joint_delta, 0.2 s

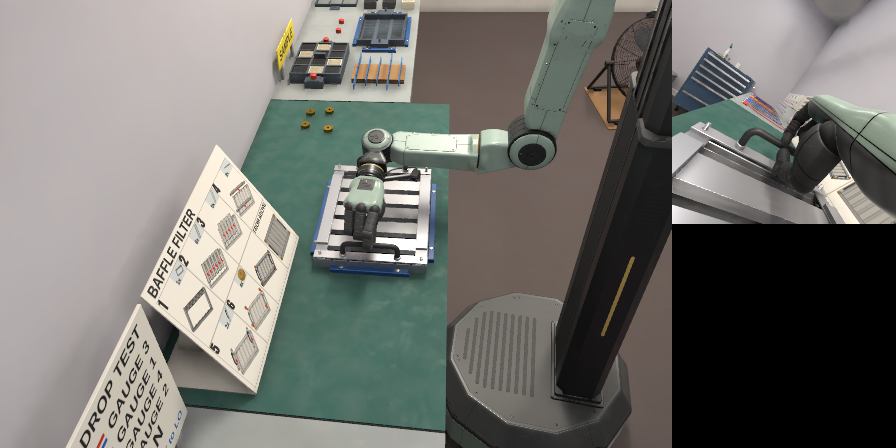R joints -4 1 89 76 -87 -89, 436 268 60, -3 63 -78, -1 78 63, 0, tips 23 41 128, 26 66 131, 8 54 75, -13 51 68. Torso joints 711. Base. Camera 210 1150 976, 23 -70 -67, -96 -26 -6

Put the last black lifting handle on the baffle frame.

R500500497500501497499t501509497i500493496m500500500r500500500 B500500500
